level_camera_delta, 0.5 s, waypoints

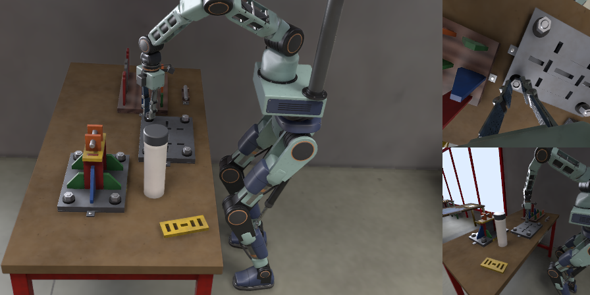R -171 1036 1712, 0 100 0, 69 0 -72, 23. Base. Camera 1839, 6 56 82, 99 -10 0

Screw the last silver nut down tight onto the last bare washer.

R502501497499557499492 B500501500
